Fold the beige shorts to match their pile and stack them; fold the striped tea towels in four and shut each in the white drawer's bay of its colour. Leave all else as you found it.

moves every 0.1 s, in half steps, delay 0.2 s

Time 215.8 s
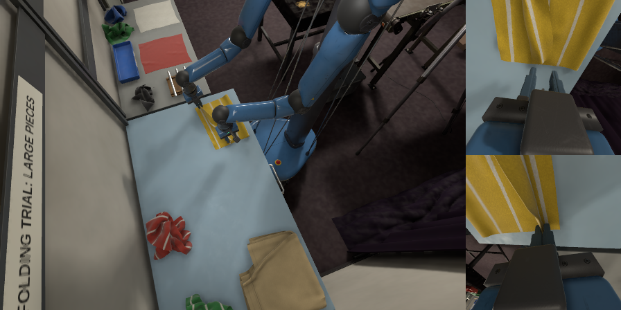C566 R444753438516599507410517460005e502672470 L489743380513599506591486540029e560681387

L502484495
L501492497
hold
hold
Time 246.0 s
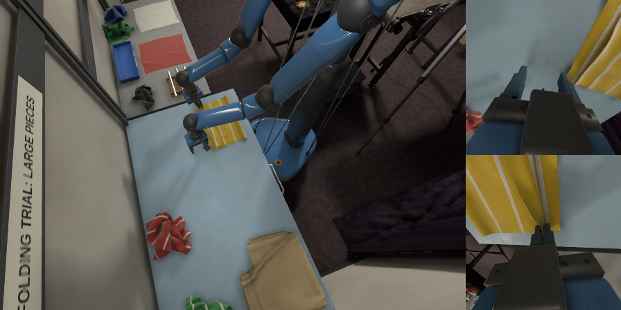C566 R444753438515599507410517460006e502672470 L448748370495600498588505547066e527667382

L514480538506504503500
L515482540508504502500
L515486540508504502500
L513490541508504502500
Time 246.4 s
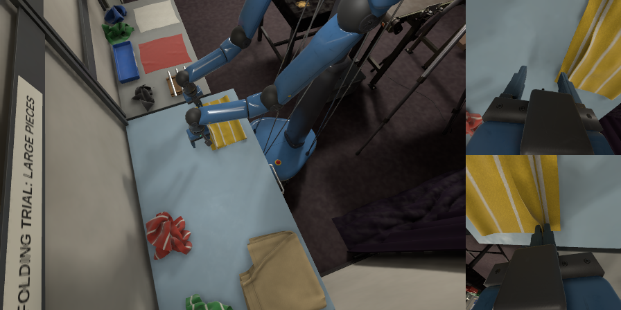C566 R444753438515599507410517460006e502672470 L451744377493600503589505545066e533671384

L514492543508504502500
L514496543508504502500
L515500544508504502500
L516500546509504504500
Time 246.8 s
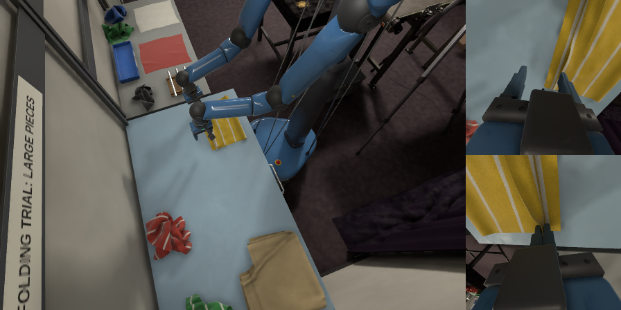C566 R444753438515599507410517460006e502672470 L454741386491599509590504543066e538673387

L518502550509502504500
L517502552509502504500
L516502550509504504500
L514504547508504502500
